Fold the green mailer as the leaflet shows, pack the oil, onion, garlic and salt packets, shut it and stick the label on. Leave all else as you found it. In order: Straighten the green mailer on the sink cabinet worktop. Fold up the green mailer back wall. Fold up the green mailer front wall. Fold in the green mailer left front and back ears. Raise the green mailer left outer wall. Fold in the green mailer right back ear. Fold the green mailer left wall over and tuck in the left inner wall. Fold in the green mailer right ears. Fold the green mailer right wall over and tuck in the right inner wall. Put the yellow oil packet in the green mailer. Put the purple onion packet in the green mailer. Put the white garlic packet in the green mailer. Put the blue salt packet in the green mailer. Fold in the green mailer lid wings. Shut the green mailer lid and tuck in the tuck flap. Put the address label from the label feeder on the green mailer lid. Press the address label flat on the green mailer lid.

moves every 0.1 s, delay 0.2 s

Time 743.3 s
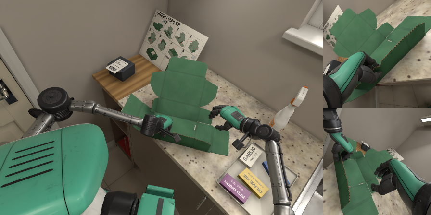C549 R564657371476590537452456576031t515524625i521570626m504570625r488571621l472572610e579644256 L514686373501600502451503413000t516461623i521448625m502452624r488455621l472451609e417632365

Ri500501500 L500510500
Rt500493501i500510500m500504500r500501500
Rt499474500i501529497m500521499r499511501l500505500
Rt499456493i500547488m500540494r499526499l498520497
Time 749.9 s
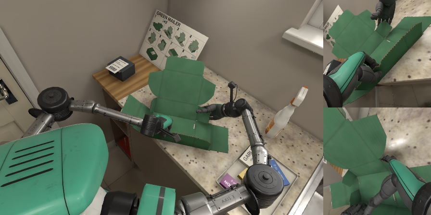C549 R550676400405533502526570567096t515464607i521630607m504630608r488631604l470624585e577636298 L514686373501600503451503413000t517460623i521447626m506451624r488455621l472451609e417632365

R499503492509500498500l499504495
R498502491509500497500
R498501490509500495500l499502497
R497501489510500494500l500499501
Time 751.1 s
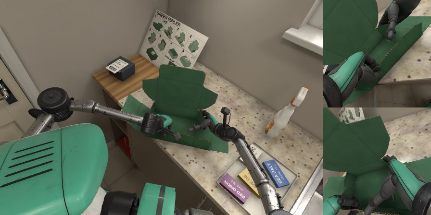C549 R545679387413541526540529587096t515464607i521630607m504632607r488630604l469625583e581639269 L514686373501600499451500413000t517461623i521447625m506451624r488455621l472451609e417632365

R500507498506500499500l500500501
Ri500497502m500495502
Rl500499501
Rm500495502l500500499
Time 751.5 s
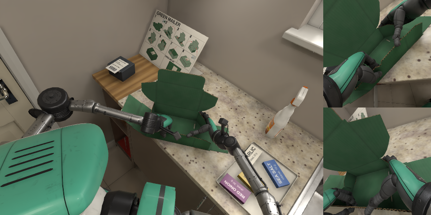C549 R544681385414541532541515590096t516464606i521631606m504632607r488631604l469625584e581640265 L514686373501600499451500413000t517461624i521448625m506451624r488455621l472451609e417632365

Rm500495503l500501499
Rt498500500i499497503l500501499
Ri499496502m500494503
R499503500r500501500
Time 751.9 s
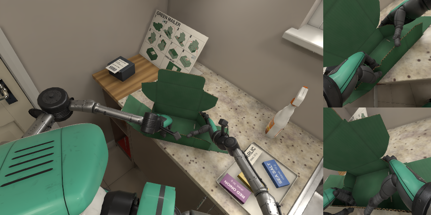C549 R545682385414541532541515590096t516463606i521631607m504632607r488631604l469625583e581640265 L514686373501600499451500413000t517461624i521448625m506451624r488455621l472451609e417632365

R499506500
R499508500m500494503
R499508500t496501500i499497503r500499501
R498508500m499494503
R498509500t493501500
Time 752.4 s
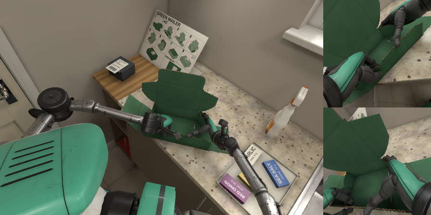C549 R545682385415541532541515590096t519463606i522630606m505631608r488632604l469625584e581640266 L514686373501600499451500413000t517460623i521448625m506451624r488455621l472451609e417632365

Rt492502500i499496502m498494503r499500500
R498508499500499500500t491502500
Rt489502501m497494503
Rt488503502i498497502
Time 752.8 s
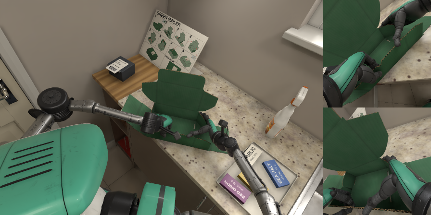C549 R545683385415541532541516590096t520462605i522630607m505631608r488631605l469625584e581640266 L514686373501600499451500413000t517460623i521447625m506451624r488455621l472451609e417632365

Rt487503502
R497508500t486503501 Lt501483494i499510496m500504498
R497509500t485503501 L500508501t501500500i500501500m500501500r500501500
Rm498494504r501500500 L500507501t500501500i500499500m500499500r500499500l500499500
R497509499t483504501 L501505501499500501500t499501500i500498500m500498500r500498500l500498500
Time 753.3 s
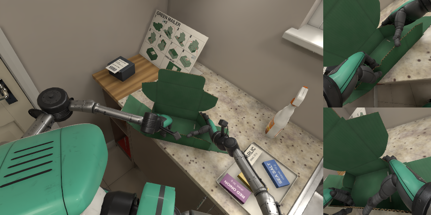C549 R545683385415541532541516590096t520463605i521630607m504631608r487631605l469625584e581640266 L514686373501600499451500413000t517461624i521447625m506451624r488455621l472451609e417632365

L501500501t499501500i500498500m500498500r500497500l500497500
Rm499494503 L500497501t499502500i500497500m500497500r500496500l500496500
R497507499 L501493501t498509499i500491499m500489500r500486501l500490500
Rt483505502 L501488501t498514500i500486500m499484501r500483501l500482500
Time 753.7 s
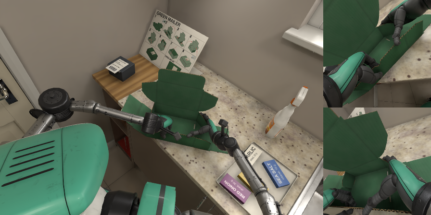C549 R545683385415541532542517589096t520462605i521629607m504630609r488631605l469625584e581640266 L514688373500600498451499413001t518463624i521445626m506449625r488454621l472449609e417633365

L500483501t498517500i500483500m499480501r500481501l500480500
Rm499494502 L499478500t499516500i500484500m499485500r500483500l500480500e498487499
Ri499498501r500499499 L496473499t499509500m499488500l501487500e496485499
Rt483505503m499495502 L493468499r500490500l500493500e494485499
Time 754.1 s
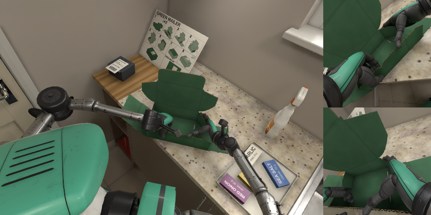C549 R545683385414541532542517589096t520462605i521629607m504630609r488631605l469625584e581640266 L514683373500600499451499413029t516477624i521431626m505433625r488436622l472432609e417631365

L487465502501502500500e485485500
Rr500501500 L479463507503505498500l500499500e472486501
L471465514506508497500e460489501
L464469520508511495500e449494499
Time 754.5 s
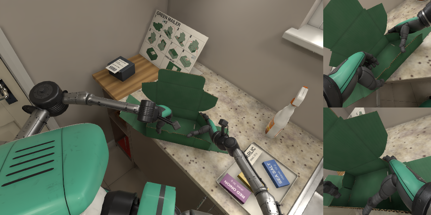C549 R545683385414541532541517589096t520463606i521629607m504630608r488630604l469625584e581640266 L510669373501600499450500413049t515486624i521421625m504421625r488422622l472419609e413624365

L460475522509513494500
Rt483505503i499498501m500495503r500500501 L459481522509514494500
Rl500500501 L459487520509515494500
Rl500501500 L458491517508515493500
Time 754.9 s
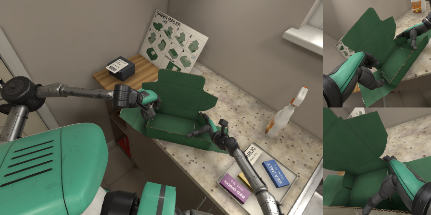C549 R545683385414541532541517589096t520463606i521629607m504630608r488631604l469625584e581639266 L496655381509599510438514423049t515486624i521421625m504421625r488421622l472418609e391622365

Rt482505502i499499501 L456497514507514492500
L456503511506515492500
L456509509506515492500
L457515507505515492500
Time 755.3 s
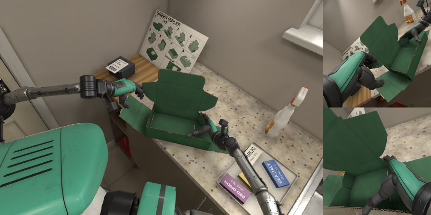C549 R545683385414541532541517589096t521463606i521630607m504630608r488631605l469625583e581639266 L475650389526595519424532444049t515486624i521421625m504421625r488421622l472418609e359632355

Rm499495502 L461525504504515492500
Ri499498501 L468537501503514493500
L478546498502512494500
Rt482506503r499499499 L487551495501509496500
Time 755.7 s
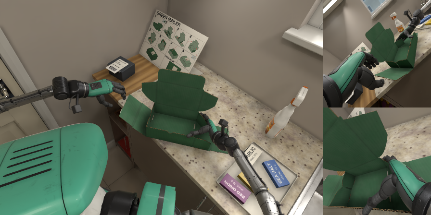C549 R545683385414541532541517589096t520463606i521630607m504630608r488631605l469625583e581639266 L458658392542589519419546465049t515486624i521421625m504421625r488421622l472418609e341641339

L492553493500507497500e494514489
L494554492500506498500
Rm498495503 L496542494500504499500
L498519498500502499500
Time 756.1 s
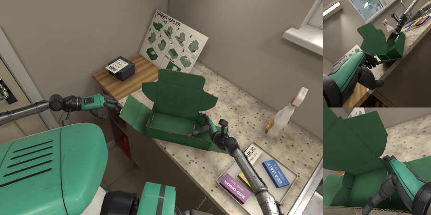C549 R545683385414541532541517589096t521463606i521630607m504630608r487630604l469625583e581640266 L452677389550585515418552475049t515486624i521421625m504421625r488421622l472418609e338646333

Rr500501501 L500504500
Rr501501501
hold
L506495504
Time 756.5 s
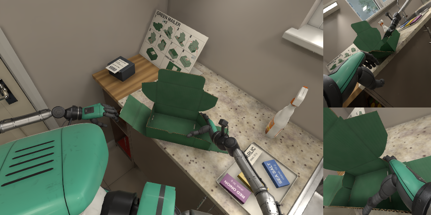C549 R545683385414541532541517589096t520463606i521630607m504630608r487631604l469625583e581640266 L451688388552584514418554478049t515486624i521421625m504421625r488421622l472418609e338650332

L516485510
Ri500498502 L523479513500501501500
Rm499495502 L525477510500502500500
Rr500499500 L525477505500503500500
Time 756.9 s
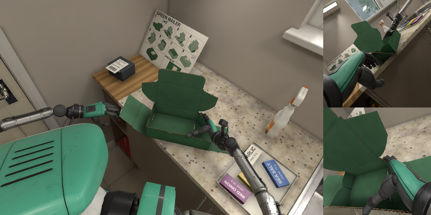C549 R545683385414541532541517589096t520463606i521630607m504631608r488631605l469625583e581640266 L455684390552585513418553478049t515486624i521421625m504421625r488421622l472418609e341649337

L527477502501506499500
L529478501501508499500e520498522
L532480501500509499500e522498523
Ri500498501 L534485501500510499500e527502524
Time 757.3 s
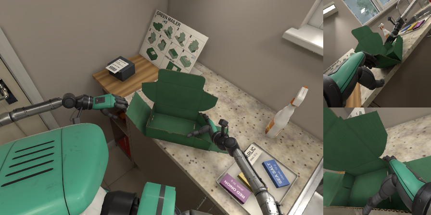C549 R545683385414541532541517589096t520463606i521630607m504630608r488630605l469625583e581640266 L465675391552584511417554483049t515486624i521421625m504421625r488421622l472418609e347649344

L537491499500511498500e531507524
Rt482507504m500494503 L541496498500512499500i500495500m501492501
Rm501494504 L540501499500511500500i500494500m501492501
R498507500 L532505502500510500500i500499500m500496500
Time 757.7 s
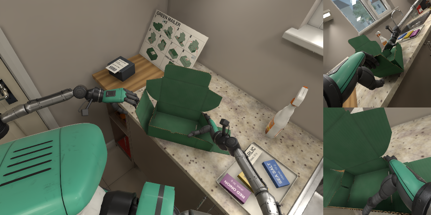C549 R545683385414541531541518589096t519463606i521630607m503630608r488631604l469625583e581640266 L480668390556583501418556497047t515486624i521423625m504424625r488421622l472418609e362651356

Ri500501500m500497502 L525508502500510500500
Ri500501499m500497501 L521511502501508503500m500501500
Ri500501499r500501500 L520515502502505507500m500502500
Rm500498501 L517516502504502509500
